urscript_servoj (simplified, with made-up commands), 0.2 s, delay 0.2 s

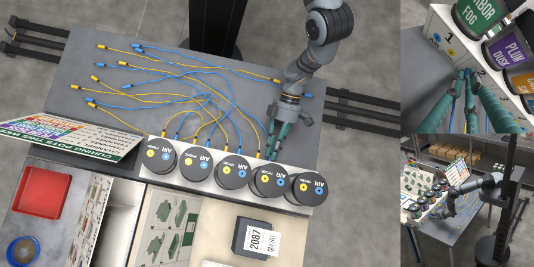R joints -82 50 101 81 52 -71 110, 588 307 50, 85 -2 -52, 52 1 85, 17. Torso joints 950. Base. Camera 773 46 1058, -20 -1 -98, -19 98 3
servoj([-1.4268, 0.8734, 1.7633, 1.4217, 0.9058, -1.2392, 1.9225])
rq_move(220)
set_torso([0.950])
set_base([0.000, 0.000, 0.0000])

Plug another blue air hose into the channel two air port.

servoj([-1.4035, 0.8619, 1.7795, 1.3767, 0.8988, -1.2368, 1.9088])
rq_move(255)
